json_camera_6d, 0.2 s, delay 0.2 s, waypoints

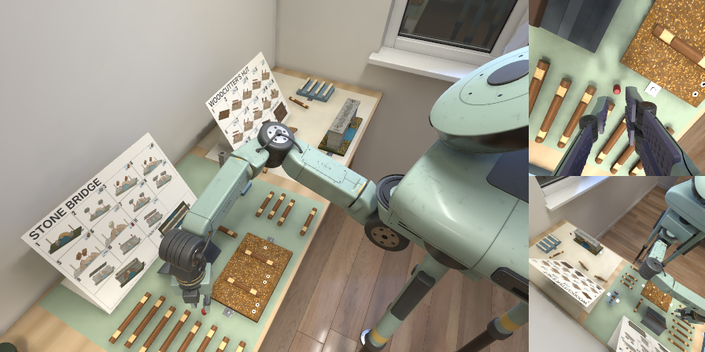R -160 314 821, 0 69 72, 100 -3 3, 21. Base. Camera 887, 0 -69 -72
{"arm": {"position": [-0.160, 0.314, 0.821], "rotation": [-0.047, -0.721, 0.692, 0.999, -0.034, 0.033], "gripper": 0.021}, "base": [0.000, 0.000, 0.000]}

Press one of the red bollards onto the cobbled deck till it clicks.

{"arm": {"position": [-0.160, 0.329, 0.837], "rotation": [-0.064, -0.720, 0.691, 0.998, -0.045, 0.046], "gripper": 0.022}, "base": [0.000, 0.000, 0.000]}
